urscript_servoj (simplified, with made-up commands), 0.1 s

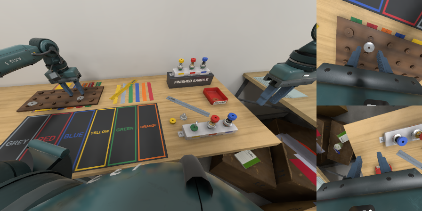R joints 103 53 -86 97 100 -104 22, 464 -274 141, -1 -1 -100, -40 92 0, 41. L joints 115 81 -113 85 -86 91 -150, 414 536 51, 0 -1 -100, -46 89 -1, 43. Torso joints 254. Base. Head 15 45. Camera 108 21 384, 68 18 -71, 26 -97 0
right: servoj([1.8014, 0.9243, -1.5030, 1.6878, 1.7423, -1.8170, 0.3804])
right: rq_move(160)
left: servoj([2.0023, 1.4166, -1.9768, 1.4770, -1.5011, 1.5932, -2.6114])
left: rq_move(156)
set_torso([0.254])
set_base([0.000, 0.000, 0.0000])
set_head([0.2606, 0.7848])

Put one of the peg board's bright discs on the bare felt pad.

left: servoj([1.9575, 1.4208, -1.9899, 1.4794, -1.5036, 1.5351, -2.6140])
